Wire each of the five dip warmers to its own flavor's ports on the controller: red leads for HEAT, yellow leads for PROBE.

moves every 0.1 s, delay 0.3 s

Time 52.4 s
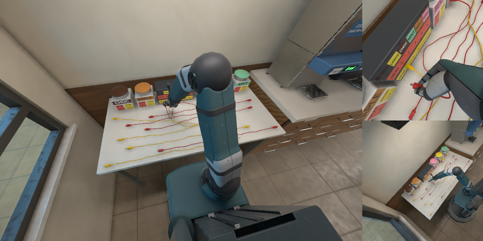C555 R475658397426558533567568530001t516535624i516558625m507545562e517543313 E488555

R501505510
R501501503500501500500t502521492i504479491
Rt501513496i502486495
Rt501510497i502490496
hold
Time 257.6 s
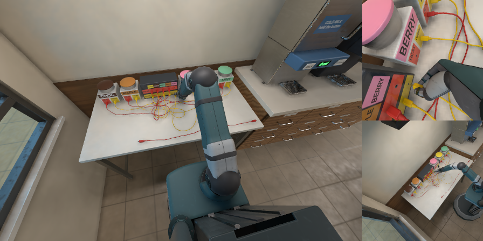C555 R490674438432547556567572521002t516534624i516558625m507545562e520567340 E488555

R500500501
hold
Rt501513496i502486495
R500500501t501510497i502488496
R499499503498502501500
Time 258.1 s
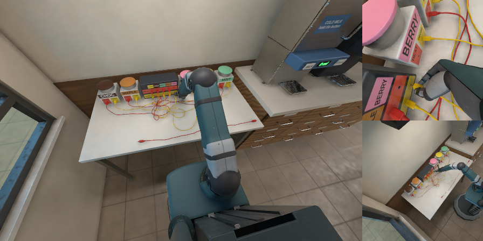C555 R490674439432547556567572521002t516534624i516558625m507545562e520568340 E488555

R498499506496504502500t501512496i502487495
R497499507496504502500t502514495i502484494
R497499507497503502500t503517494i503482493
R497499507497503501500t504519493i504480492
R497498508497503501500t504521492i504477490
R497498508497503501500t505523491i504475489
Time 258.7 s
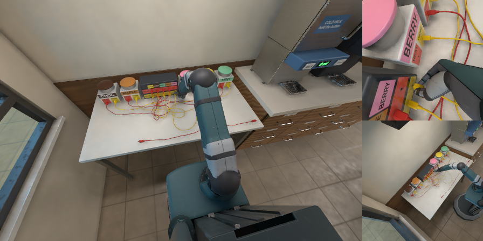C555 R489674441433548557566574515002t514534624i516558625m507545562e519569341 E488555

R497498507498502501500i501474488
R497498507t507522491i502475488
R496500507t509522491
R496501507
R496501507
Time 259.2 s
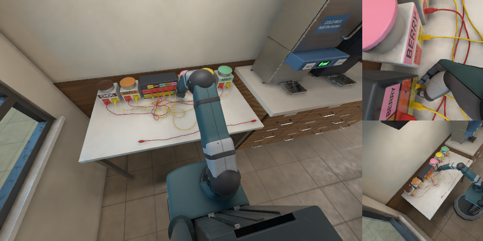C555 R489674443435550557565576507001t512536623i517558626m507545562e519571342 E488555

R496501506500500500500
hold
hold
R497500502t507517494i503481493
R498500500t502506498i501493498
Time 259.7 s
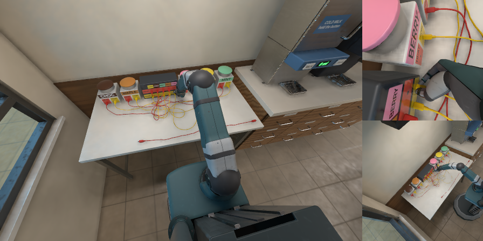C555 R488674444435550557565576507001t512536623i516558625m507545562e519572343 E488555

R498500499t500499500i500501500
R498501499t500497500i500503500
R498501499t500495500i500504499
Rt501493500i499505499m500499505
Rt502496501m500499504
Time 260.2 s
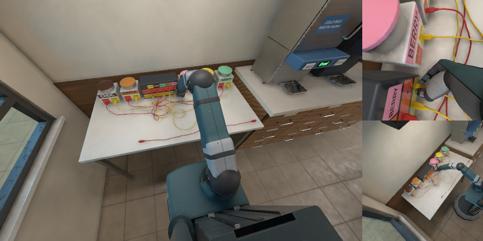C555 R489674443435550558565576507003t513535623i516560626m507545562e519571342 E488555

Rt502498501m500499508
R502498498m500500505
R512492491501499499500i500499500m500500503
R524484482502497497500m500500502
R537477476503492492500m499500502
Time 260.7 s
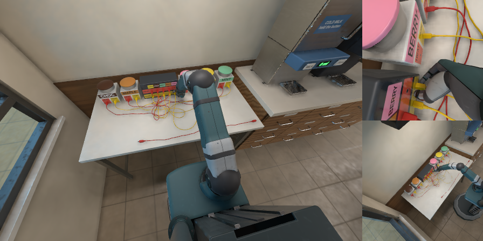C555 R488674443435550557565576507011t514529624i515566625m507544569e519571342 E488555

R547475475505487487500
R553476475506482483500m500500502
R557478476506480480500m500500502
R559483476506480479500m500500502
R559488476505481478500
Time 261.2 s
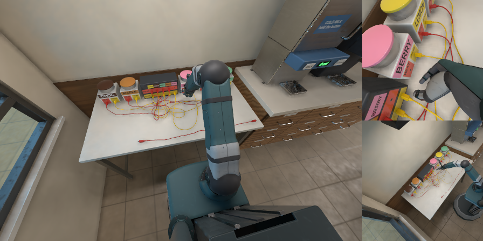C555 R506664432435556552573565522011t514529624i515565625m506544572e526559334 E488555

R559492475503481477500
R560493475502481476500
R560495475502482476500
R559497475501483476500
R560498475499483475500
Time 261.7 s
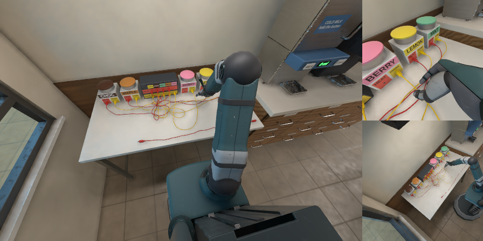C555 R537658418446577535578530555011t515529624i515565625m506543574e539547322 E488555

R559499474498483474500
R559499474497484474500
R559500474496484474500
R559501474494485474500
R559502474493485474500
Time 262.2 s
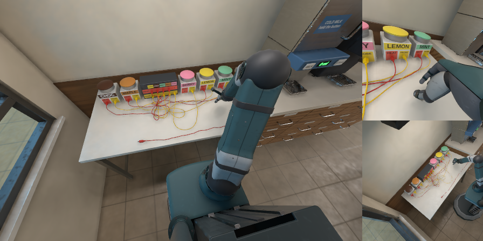C555 R569657404477595522563497578011t515529624i515565625m506543574e549542314 E488555

R559503474492485473500
R558504474490485474500
R558506474489486474500
R556509475489486474500
R554514475488486475500
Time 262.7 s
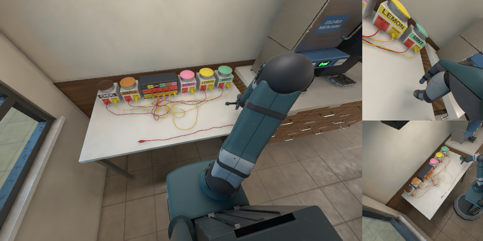C555 R601658390520597510533484593011t515529624i515565625m506543574e557541309 E488555

R548520478487487477500
R533528484490489482500
R516532491493492488500
R506522496496496494500
hold
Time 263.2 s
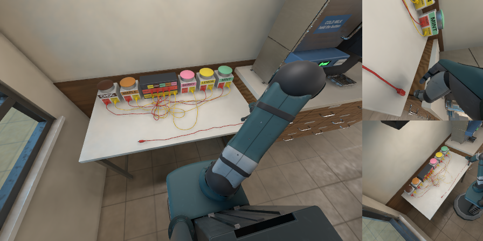C555 R630665378559581500503497600011t515529624i515565625m506543574e568546311 E488555

R501501500500500499500
R500500500
R500500500500500500500
hold
hold
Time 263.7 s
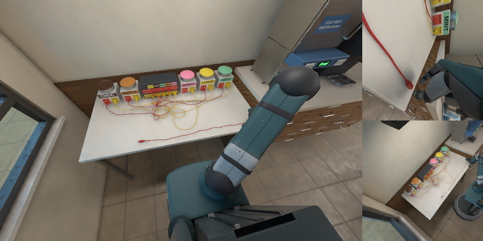C555 R633672377565576500498502600011t515529624i515565625m506543574e574552315 E488555

hold
R499510500
R499518499
R499520499
R499516500
R500508500
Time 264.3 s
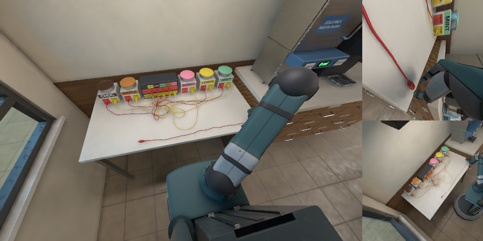C555 R632675376565576500498502600011t515529624i515565625m506543574e575553316 E488555

R500502500
hold
Ri500500501
Rt500505500i500497501
Ri500496500
Ri501494500
Rt501504500i501493500
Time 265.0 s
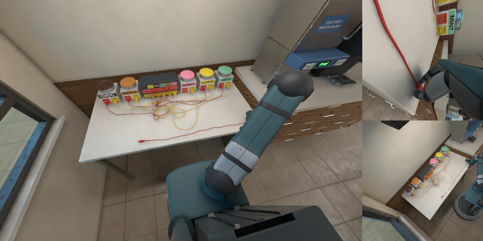C555 R632680377566575500498501600010t515529624i515565625m506543574e577557319 E488555

R500503499t501504500
Rt500504500i501492499
Rt501508497i502488496m500500499
Rt502517493i504479491m500500497
Rt503524489i506472486
